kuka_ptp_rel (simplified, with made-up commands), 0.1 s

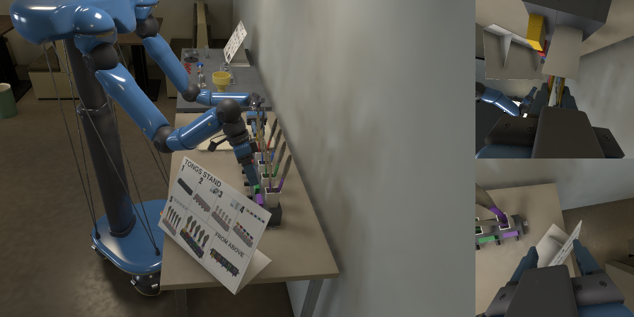R joints 23 43 91 0 -109 -37, 652 -458 331, 38 -17 -91, 20 -95 26, 71. L joints 5 26 67 72 -82 97, 638 51 184, 23 -93 -30, 97 25 -3, 28. Torso joints 717. Base. Camera 700 -1289 992, -9 81 -58, 99 14 4

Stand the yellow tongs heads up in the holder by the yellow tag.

R: PTP_REL {A1 0.07, A2 -0.12, A3 0.37, A4 0.06, A5 -0.19, A6 -0.03}
L: PTP_REL {A1 0.01, A2 -0.15, A3 0.21, A4 0.19, A5 0.04, A6 -0.13}
L: GRIP(68.2)
